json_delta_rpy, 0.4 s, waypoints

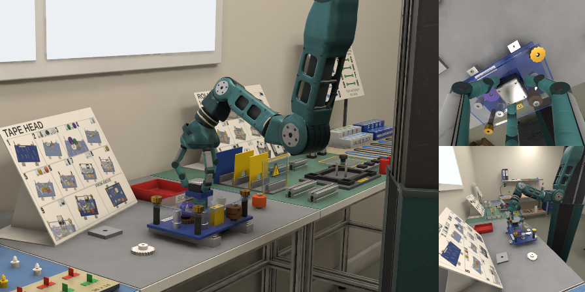R 378 -232 965, 0 0 -100, -100 1 0, 52, tips 0 -34 152, 30 17 152, -30 17 152. Base. Camera 200 1552 1401, 7 -98 -19, -100 -8 3

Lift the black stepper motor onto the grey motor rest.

{"arm": {"position": {"x": 0.0, "y": 0.1, "z": 0.3}, "grip": 0.18, "thumb": {"thumb_x": 0.0, "thumb_y": 27.7, "thumb_z": -11.4}, "index": {"index_x": -32.8, "index_y": -18.8, "index_z": -17.1}, "middle": {"middle_x": 33.8, "middle_y": -19.1, "middle_z": -18.3}}}
